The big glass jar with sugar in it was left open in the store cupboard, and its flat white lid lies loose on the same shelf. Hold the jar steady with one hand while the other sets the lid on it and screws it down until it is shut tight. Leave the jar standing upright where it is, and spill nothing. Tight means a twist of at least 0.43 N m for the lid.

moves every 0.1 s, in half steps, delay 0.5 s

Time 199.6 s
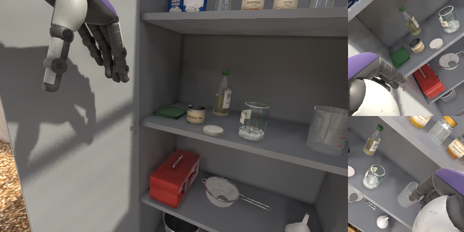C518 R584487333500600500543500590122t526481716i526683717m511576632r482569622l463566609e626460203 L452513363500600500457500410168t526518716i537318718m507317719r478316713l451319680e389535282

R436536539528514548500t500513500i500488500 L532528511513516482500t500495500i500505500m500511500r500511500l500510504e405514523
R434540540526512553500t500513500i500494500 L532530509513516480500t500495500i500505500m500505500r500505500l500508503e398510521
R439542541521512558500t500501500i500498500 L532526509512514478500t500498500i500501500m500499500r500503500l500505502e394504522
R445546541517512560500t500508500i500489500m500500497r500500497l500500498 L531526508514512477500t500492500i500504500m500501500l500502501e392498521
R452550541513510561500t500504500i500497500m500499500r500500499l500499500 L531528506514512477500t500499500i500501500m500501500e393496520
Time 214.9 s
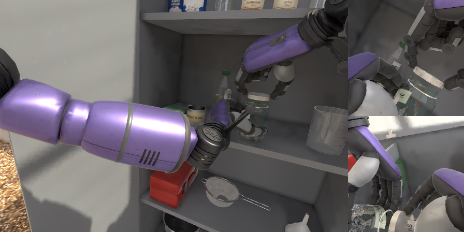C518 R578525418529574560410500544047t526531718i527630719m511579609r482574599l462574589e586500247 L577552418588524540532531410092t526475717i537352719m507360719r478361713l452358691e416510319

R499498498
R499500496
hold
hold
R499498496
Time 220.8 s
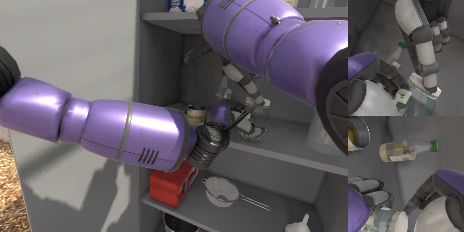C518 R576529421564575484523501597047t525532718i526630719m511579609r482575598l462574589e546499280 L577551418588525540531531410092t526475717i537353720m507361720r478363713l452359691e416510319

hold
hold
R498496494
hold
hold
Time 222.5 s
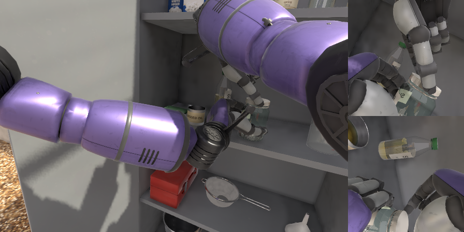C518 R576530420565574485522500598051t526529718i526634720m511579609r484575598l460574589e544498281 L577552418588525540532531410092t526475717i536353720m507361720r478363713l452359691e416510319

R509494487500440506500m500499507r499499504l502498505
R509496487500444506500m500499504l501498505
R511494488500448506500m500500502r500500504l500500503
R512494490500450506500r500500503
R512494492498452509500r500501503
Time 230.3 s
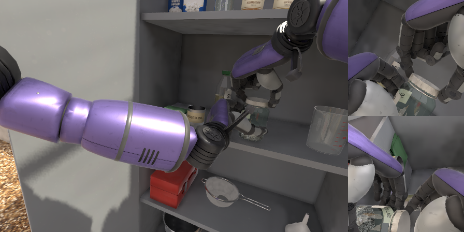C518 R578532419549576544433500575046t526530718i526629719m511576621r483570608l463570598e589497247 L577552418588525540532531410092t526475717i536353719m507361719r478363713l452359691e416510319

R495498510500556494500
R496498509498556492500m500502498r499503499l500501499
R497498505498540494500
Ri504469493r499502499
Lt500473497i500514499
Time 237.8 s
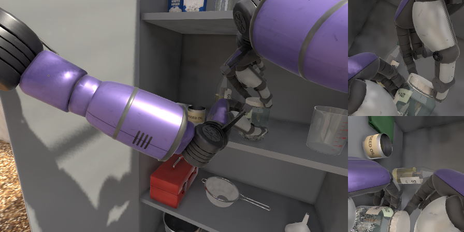C518 R577531419563575519472500596049t525528718i526628719m511579610r482575598l461573589e571503259 L578551418590525537529531409091t526474718i536353719m508360719r478363713l452359691e416498337

R497492497t501492500i500510500m500498507r501496504l502497504 Lt500512500i500491500m500490500r500487500l500487500
R496486495t501488500i500520500m500499510r500498505l501498506 L497500497t500519500i500484500m500483500r500480500l501487499
R498480494t501491500m500499510r500497511l502496506 L495500497t500517500i500486500m500485500r500482500l501490498
R498474494t501496500i500507500m500500510r500498507l501498508 L494502495501494502500i500495500l500492497
R496466493i500499500m500499509r500499503l500500506 L494502495502488506500i500502500r500497500
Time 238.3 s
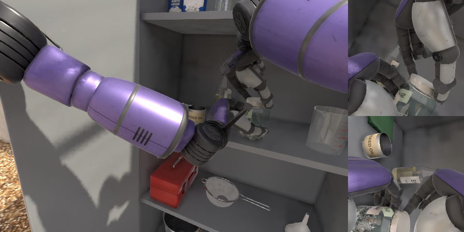C518 R577531419563575518473499596053t525526718i526631719m511579610r482576598l461573589e571503260 L578551418589525537529531409097t526477718i537350719m508358719r478361713l452357691e416496339

R485462471t500501499m500499507r500500504l500501505 L493502490504480507500i500505500
R473462443t500501500l501500503 L489500484505476509500
R464474425i500499500r500500504l501500502 L476492467502474508500
R462484419r500500504l501499502 L464482454499474504500e531500462
R460496418 L454482449498476499500e513504473
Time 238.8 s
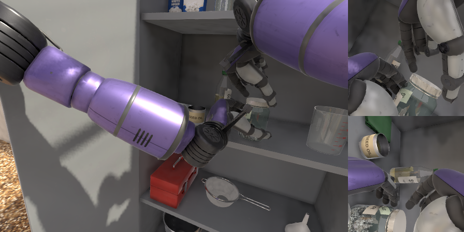C518 R577528419564575519473499596074t526514718i526651719m511577623r483571608l462568598e571502260 L577552419588526539531531410135t526498718i537333720m507339719r478337713l452340690e417496338

R458498421r500499502 L450486448496482493500e502516479
R466498425 L451494447497484488500e497518474
R467496430 L453498453498486486500e502518472
R471498442 L462504463499490488500e505514474
R480498458 L471502473499492490500e508508477
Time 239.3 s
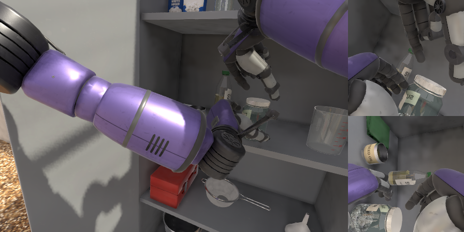C518 R571520406563575521472497596072t527514718i526649719m511576630r483571613l462569603e574506252 L573553415578530555544535418134t526499718i537338720m507338719r478337713l451336688e422498329

R489500476 L482500482500494494500
R495500491
hold
hold
R498498499
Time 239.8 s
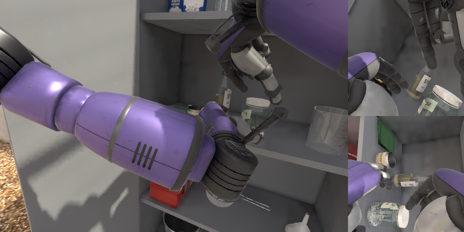C518 R560518385563574521472497596072t527515718i526649719m511576630r483570616l463568605e575512240 L558551403569528566561527425134t526499718i537338720m507338719r478337713l451336688e416505327

hold
hold
R498500494 L497496497
hold
hold
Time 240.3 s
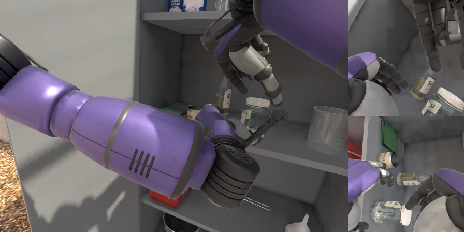C518 R559519382564575519473499596072t527515718i526649719m511576630r483570616l463568605e575513241 L556551401568527568563525427134t526499718i537338720m507338719r478337713l451336688e416506325

hold
hold
hold
hold
hold
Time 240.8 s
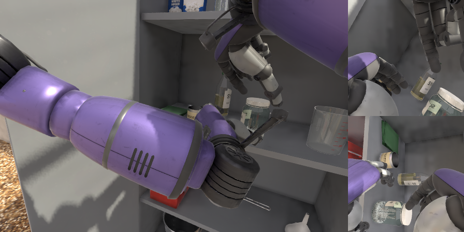C518 R559519382564575518473499596072t527515718i526649719m511576630r483570616l463568605e574513241 L556551401568527568563525427134t526499718i537338720m507338719r478337713l451336688e416506325

hold
hold
hold
hold
hold
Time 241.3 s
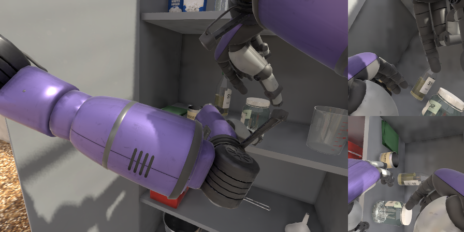C518 R559519382564575518473499596072t527515718i526649719m511576630r483570616l463568605e574513241 L556551401568527568563525427134t526499718i537338720m507338719r478337713l451336688e416506325

hold
hold
hold
hold
hold
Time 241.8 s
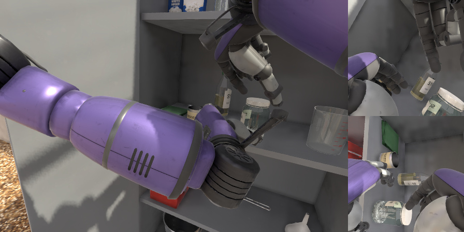C518 R559519382564575518473499596072t527515718i526649719m511576630r483570616l463568605e574513241 L556551401568527568563525427134t526499718i537338720m507338719r478337713l451336688e416506325

done
